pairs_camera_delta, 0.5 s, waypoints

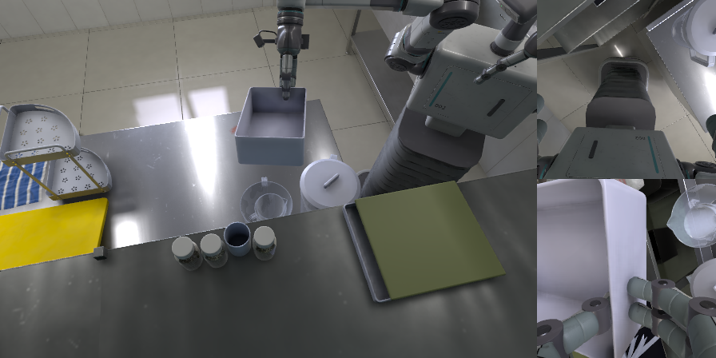R 43 -205 791, -4 96 27, 10 -27 96, 0, tips 0 -9 144, 12 8 145, -12 8 145. L 544 -197 721, 0 49 87, -90 -37 21, 126, tips 0 75 145, 12 -74 147, -12 -74 147. Camera 1271, 0 -49 -87

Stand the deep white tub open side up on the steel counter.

R: position x=-61 y=-9 z=+181 rotation rx=+6.3 ry=+16.1 rz=+21.3 grip=-1 thumb thumb_x=+0 thumb_y=+11 thumb_z=-5 index index_x=+0 index_y=-8 index_z=-3 middle middle_x=+0 middle_y=-9 middle_z=-4 | L: position x=+0 y=+0 z=+0 rotation rx=+0.0 ry=-0.1 rz=+0.0
